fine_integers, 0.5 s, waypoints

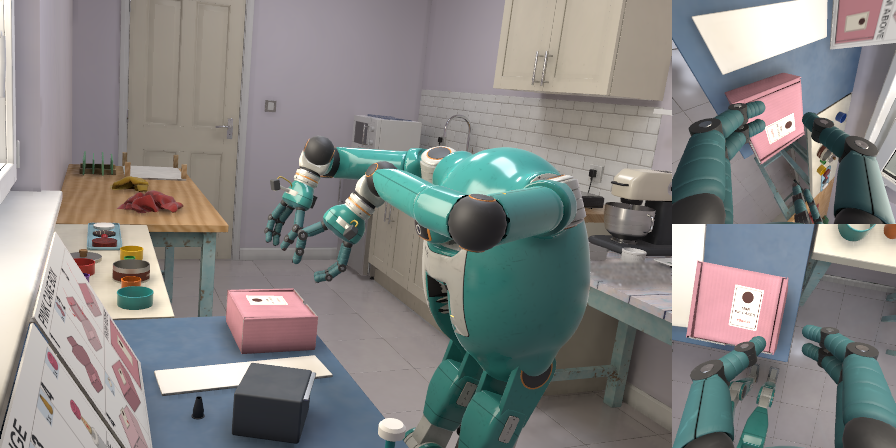R 490 -146 191, 38 10 -92, 24 -97 0, 40, tips 0 -29 146, 12 28 147, -12 28 147. L 482 70 193, 55 -14 -82, 80 -20 57, 41, tips 0 29 146, 12 -29 147, -12 -29 147. Base. Camera 894 1283 560, -35 -91 -21, -94 34 9
48953,-14619,19126,-30078,-3612,-6091,3980,0,-2895,14576,1152,2789,14657,-1151,2801,14686,48240,7019,19311,20627,16072,4984,4084,0,2934,14564,1151,-2854,14675,-1152,-2868,14672,0,0,0

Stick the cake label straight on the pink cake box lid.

48353,-15540,19556,-29991,-3914,-6337,3968,0,-2856,14544,1152,2802,14650,-1151,2840,14691,48414,8096,19705,20855,15875,4825,4085,0,2862,14559,1152,-2820,14668,-1152,-2815,14664,-1,-18,2
